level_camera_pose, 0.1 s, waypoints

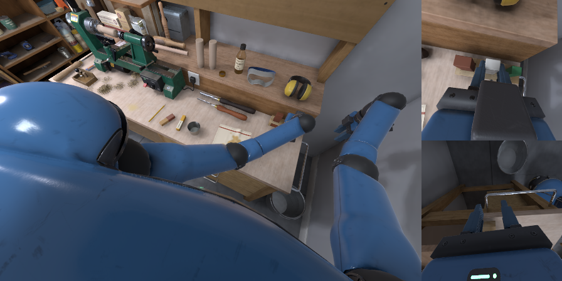R 638 602 360, -1 100 0, -35 0 -94, 41. L 444 620 471, 31 71 63, 90 0 -44, 29. Base. Camera 902, 0 88 48, 100 0 0
R660651340499600500465500406041 L611655368531571563590500456029 B500500500

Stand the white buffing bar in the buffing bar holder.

R659650340 L611656368531571563590500456000 B499501500
